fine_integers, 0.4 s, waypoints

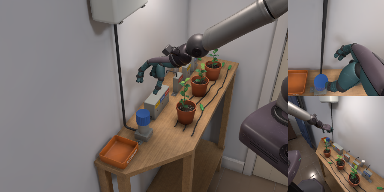R 418 352 226, 4 45 -89, 99 11 10, 69, tips 15 5 124, 23 89 125, 6 89 125, -10 40 66, -21 39 60. Camera -359 847 851, 69 -42 -59, -55 -84 -4
41759,35175,22574,-18538,-21156,-5427,6937,1500,483,12444,2348,8904,12519,594,8935,12534,-1007,4031,6634,-2141,3896,5975

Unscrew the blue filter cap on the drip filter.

40329,37870,16138,-22579,-21889,26,6957,1510,478,12432,2347,8951,12517,597,8859,12488,-1011,4034,6589,-2111,3884,6002
